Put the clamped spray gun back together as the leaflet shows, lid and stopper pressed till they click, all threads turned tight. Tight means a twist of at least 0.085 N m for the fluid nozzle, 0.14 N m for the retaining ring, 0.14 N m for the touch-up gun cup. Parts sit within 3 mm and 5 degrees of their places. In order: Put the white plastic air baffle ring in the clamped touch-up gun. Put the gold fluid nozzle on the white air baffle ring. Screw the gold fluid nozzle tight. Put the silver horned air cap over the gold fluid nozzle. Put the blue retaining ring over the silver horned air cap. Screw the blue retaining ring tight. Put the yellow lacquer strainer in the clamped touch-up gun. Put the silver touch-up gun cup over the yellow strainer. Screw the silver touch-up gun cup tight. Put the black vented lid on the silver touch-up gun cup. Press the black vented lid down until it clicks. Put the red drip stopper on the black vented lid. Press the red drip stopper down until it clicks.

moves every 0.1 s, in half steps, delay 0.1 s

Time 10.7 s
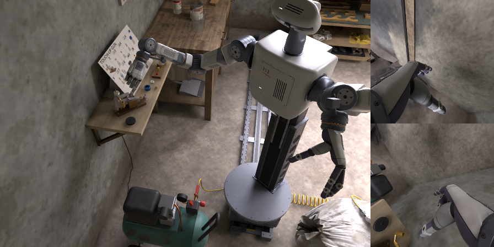C548 R428737528450586487498484401072t515488623i515605624m506544575r490540566l479538560e511742577 L577670353431565469446484583096t515512623i521394624m504394625r487393622l472396602e678644390

R508556636485550472500
R518554633486550475500
R526554632487548476500
R533550629491544479500
R538546623491542479500
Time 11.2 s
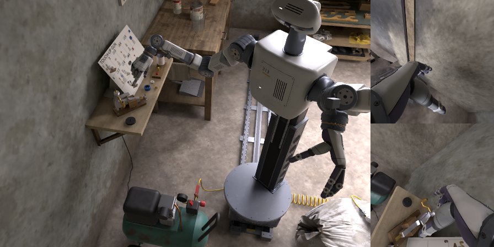C548 R432751560466594492455476414072t515488623i515605624m506544575r490540566l479538560e525749581 L577670354431565469446484583096t515512623i521394624m504394625r487393622l472396602e678644390

R542540616492540480500
R545536609493538483500
R547532600494536484500
R545528589495532487500
R545524581494528488500e539500518
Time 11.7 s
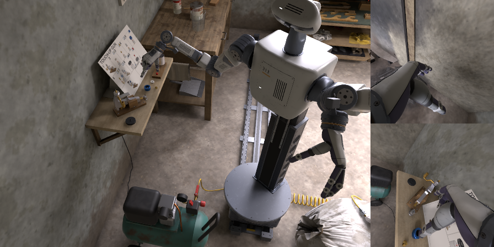C548 R443760587479598494427480434072t515488623i515605624m506544575r490540566l479538560e537752585 L577670354431565469446484583096t515512623i521394624m504394625r487393622l472396602e678644390

R541518574495524489500
R536514563497522490500
R533512550497518493500
R528510540499514494500
R521506530498510496500
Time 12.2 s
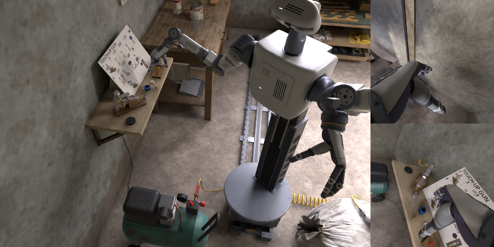C548 R453764603485599493415483450072t515488623i515605624m506544575r490540566l479538560e545752588 L577670354431565469446484583096t515512623i521394624m504394625r487393622l472396602e678644390

R513504519500508497500
hold
R500500503
R499498502500500500500
hold
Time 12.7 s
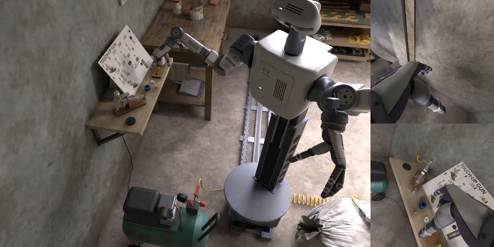C548 R455765606486599493413485454072t515488623i515605624m506544575r490540566l479538560e547752588 L577670354431565468446484583096t515512623i521394624m504394625r487393622l472396602e678644390

R500500500
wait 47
R492514504500506497500t500510501i500484501 L505526493504506505500
R482530512501512496500t500512501i500483498 L508554486509512509500
R469552519503520492500t500513501i500485496 L513588475512518514500
R464562523504524491500t500510497i501486483 L518600468516520516500
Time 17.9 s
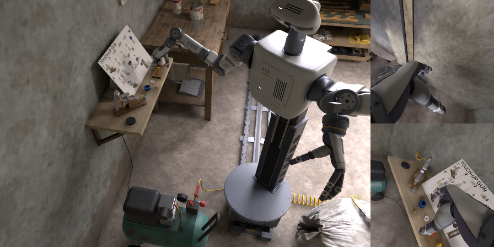C548 R453768608487599494411486457057t515496624i515592625m506544575r490540566l479538560e546752588 L577674353428564473450480584096t515512623i521394624m504394625r487393622l472396602e681650388

R464562523504522491500t500511491i501488485 L513592475514520515500
R469550519502520494500t501513483i501490489 L506570485509516511500
R473542517502516494500t500510485i500498497 L501556491506512509500e459698475
R476542517502516494500t500509491i500499499 L501554491509510509500e468656500
R470550521503518492500t499500502i501495499m500500499l500501499 L507568483512512511500e481642526
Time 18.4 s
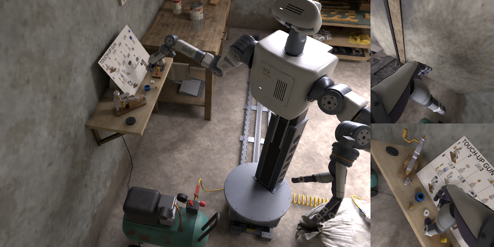C548 R446780613493600497404493473030t516514610i516575608m506544575r490540566l479538560e541752586 L580693348419558490466467588096t515512623i521394624m504394625r487393622l472396602e682699377

R464560526503524492500t500502500i500498500m500500499 L515590476514518515500e487652552
R464558523503522492500t500501498i500499500 L517600473514520515500e492644566
R472546519502518494500t501506496i500498499m500500498r500500498l500500498 L515590476512518514500
R483528513502512497500t501500498i500501500m500500501r500500501l500499500 L506560485507512510500
Rt500501499i500498500m500500501r500500501 L503528495
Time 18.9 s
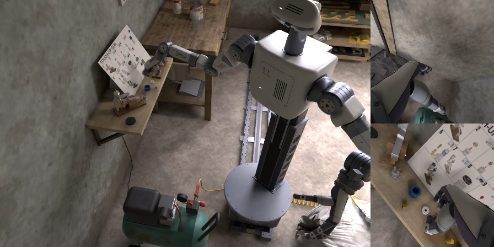C548 R439793618500600499401500488024t516519607i517573607m506544573r490540566l479539559e533750585 L582713344413549507482455588096t515512623i521394624m504394625r487393622l472396602e679731389

R499504502t500503499i500496499m500500499r500501499l500500499
Rt500501500i500499500m501500500r500501500l500501500
Ri500502500m500500501
Rr500500501l501500501
hold
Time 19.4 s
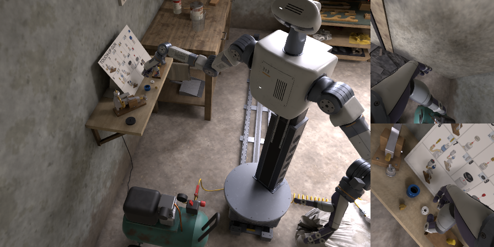C548 R438795619500600500400500491021t516521606i517571607m507544574r490541566l478539559e532750584 L583716343412547510486454587096t515512623i521394624m504394625r487393622l472396602e679735391

R500512500
R500532500
R500544500
R500542500 L498500499
R500534500
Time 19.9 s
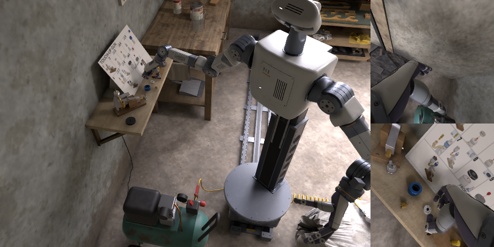C548 R438800619500600500400500491023t516521606i517573607m506544575r490541566l479539559e532751583 L583716343412547510485454587096t515512623i521394624m504394625r487393622l472396602e679735391

R500530500
R500520500
hold
R500502500i500500501
Rt500505500i500496501
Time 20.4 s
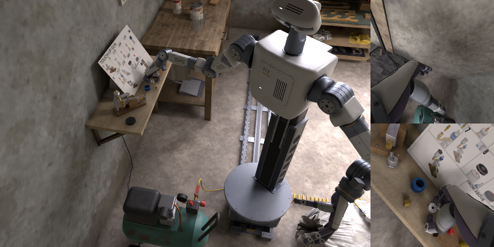C548 R438805619500600500400500491023t516520606i517573607m506544575r490541566l479539559e531751582 L582716343412547510485454587096t515512623i521394624m504394625r487393622l472396602e678735391

hold
Ri500495500
Rt501503500i501495500
hold
Ri501496501
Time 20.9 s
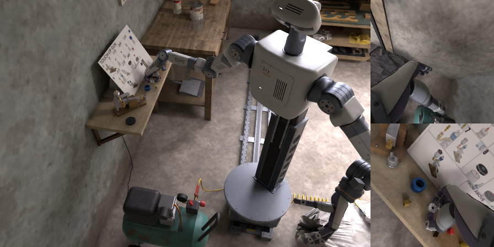C548 R438805619500600500400500491014t517526606i517567607m506544575r490541566l479539559e531751582 L582716343412547510485454587096t515512623i521394624m504394625r487393622l472396602e678735391

Rt500502500i500496501
Rt500502500i500496500
Ri500498500
Rt500501499m500500499r500500499
Rt500503499i500497499m500500497r500500497l500500498
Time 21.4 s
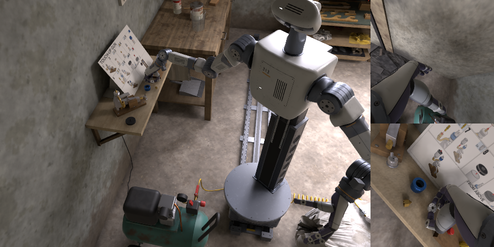C548 R438805619500600500400500491011t517527607i518564608m506544575r490541566l479539559e531751582 L582716343412547510485454587096t515512623i521394624m504394625r487393622l472396602e678735391

hold
Rt501503499i501496499m500500497r500500497l501500497
Ri501495499m500500497r500500497
Rt500503499m500500497l501501498
Rm500500497r500500497l500500498
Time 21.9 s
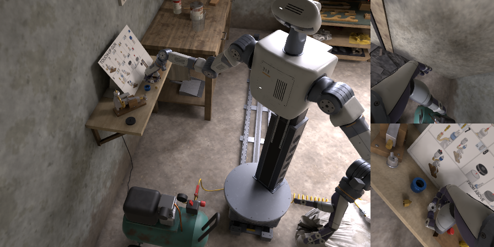C548 R438805619500600500400500491010t518529606i518564608m506544570r490541562l479539556e531751582 L583716343412547510485454587096t515512623i521394624m504394625r487393622l472396602e678735391

hold
Rm500500497r500500497l500500498
R500494497
R496482492501502498500
R484462474500512500500m500501498r500501499l500501499
R469448451500522500500
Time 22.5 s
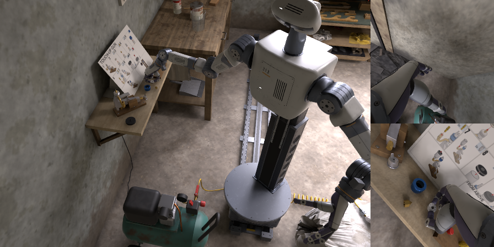C548 R437804618500600500400500492010t518529607i518564608m506544566r490540558l479540553e531752582 L582716343412547510485454587096t515512623i521394624m504394625r487393622l472396602e678735391

R457438430500532500500
R449432420500536500500r499501499
R446430417500538500500
R446430417500538500500e453508449
R447430416500540500500
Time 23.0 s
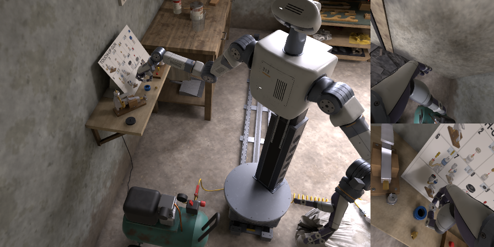C548 R428789602500600500401500516010t518529607i518564608m506545564r490542557l479541552e528755575 L582716343412547510485454587096t515512623i521394624m504394625r487393622l472396602e678735391

R446428414500540500500
R446428414500540500500
R445428416500540500500
R447430416500540500500
R447432416500538500500
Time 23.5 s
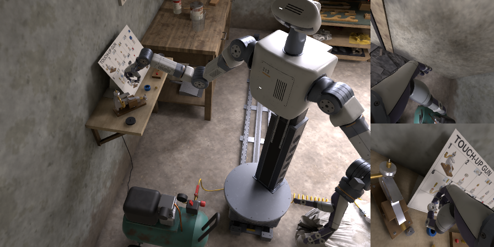C548 R415772582500600500412500548010t518529607i518564608m506545564r490542557l478541552e513753562 L582716343412547510485454587096t515512623i521394624m504394625r487393622l472396602e678735391

R449434417500538500500
R448436418500538500500
R450460422500536500500
R454498427500534500500
R466530444500526500500
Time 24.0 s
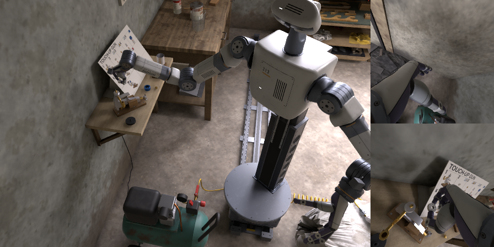C548 R402757562500600500432500573010t518529607i518564608m506545564r490542557l478541552e495742546 L582716343412547510485454587096t515512623i521394624m504394625r487393622l472396602e678735391

R480538466500516500500
R492528487
R498514496499502502500
hold
R502502501
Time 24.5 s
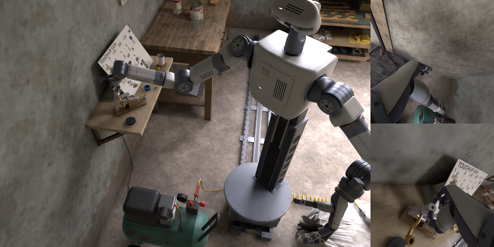C548 R397763554500600500442500582010t518529607i518564608m506545564r490542557l478541552e492738538 L582716343412547510485454587096t515512623i521394624m504394625r487393622l472396602e678735391

hold
hold
R500502500502500497500
R500502500505500493500
R500504500506500492500
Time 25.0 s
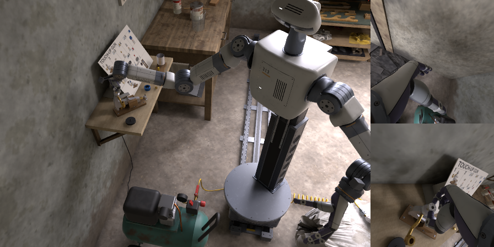C548 R397763554500600500442500582010t518529607i518564608m506545564r490542557l478541552e492739538 L582716343412547510485454587096t515512623i521394624m504394625r487393622l472396602e678735391

R500506500505500493500
R500510500
R500510500501500498500
R500510500
R500512500
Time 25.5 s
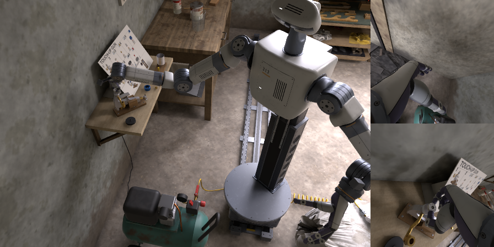C548 R397765554504600503442500582010t518529607i518564608m506545564r490542557l478541552e491737538 L582716343412547510485454587096t515512623i521394624m504394625r487393622l472396602e678735391

R500510500t499502499i501494497l500501500
R500512500
R500510500
R500510500
hold
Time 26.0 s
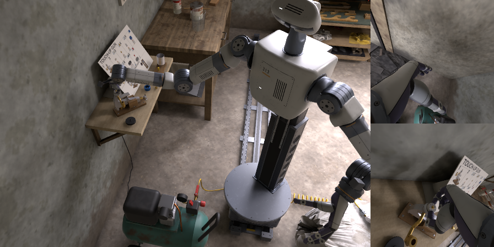C548 R397768554505600504442500582010t517529607i518563608m506545564r490542557l478542552e491738538 L582716343412547510485454587096t515512623i521394624m504394625r487393622l472396602e678735391

R500506500
hold
hold
R500502500
hold
